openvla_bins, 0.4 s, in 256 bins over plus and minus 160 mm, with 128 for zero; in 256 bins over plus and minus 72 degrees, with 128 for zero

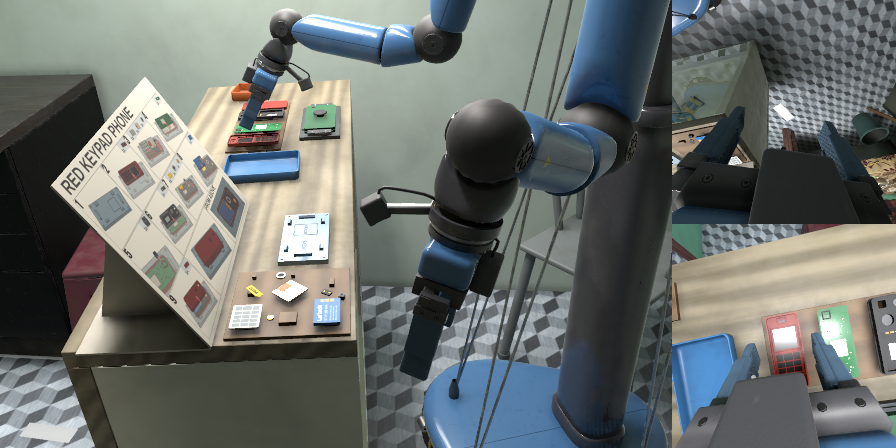R -199 -244 1475, -43 78 46, 2 -51 86, 66. L 99 120 684, -17 87 46, -38 37 -85, 94. Base. Camera 592, -6 -86 -50

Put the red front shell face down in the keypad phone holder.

128 135 132 128 128 128 179 128 128 128 128 128 128 255 128 128 128
